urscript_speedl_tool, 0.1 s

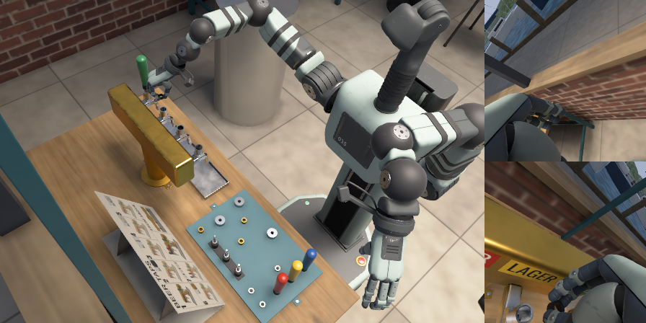R -201 936 913, 0 100 1, -99 0 -10, 9, tips 12 27 104, 20 46 105, 5 51 106, -8 35 49. L 272 695 249, -1 100 -1, 8 1 100, 81, tips 13 10 103, 18 -89 104, 3 -89 105, -11 -90 102. Base. Camera 1237, 5 81 58, 100 -7 0

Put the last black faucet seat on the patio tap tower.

speedl(in_tool([0.000, 0.000, 0.000, 0.00, 0.00, 0.00]), a=5) # right
rq_move(255) # right
set_thumb([0.000, 0.000, 0.000]) # right
set_index([0.000, 0.000, 0.000]) # right
set_middle([0.000, 0.000, 0.000]) # right
set_ring([0.000, 0.000, 0.000]) # right
speedl(in_tool([0.000, 0.000, 0.000, 0.00, 0.00, 0.00]), a=5) # left
rq_move(0) # left
set_thumb([0.000, 0.000, 0.000]) # left
set_index([0.000, 0.000, 0.000]) # left
set_middle([0.000, 0.000, 0.000]) # left
set_ring([0.000, 0.000, 0.000]) # left
set_base([0.000, 0.000, 0.00])
